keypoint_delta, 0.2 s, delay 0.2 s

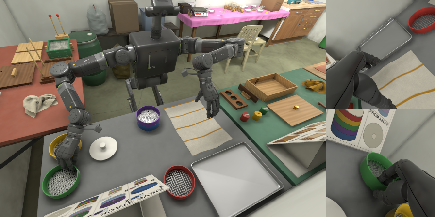R -373 713 314, -8 95 -31, -24 -32 -92, 1, tips 15 37 125, 24 54 126, 6 53 126, -10 41 66, -21 39 59. L 228 557 557, 0 100 0, -42 0 91, 96, tips 15 12 123, 21 -106 124, 4 -106 125, -13 -107 122, -28 -104 102. Base. Camera 736, 4 72 70, 100 -5 0

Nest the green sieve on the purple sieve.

R500473502501498498504501506t501516494i498494497m499491496r500500495l501501496 L500500500499500499499500499 B500500500
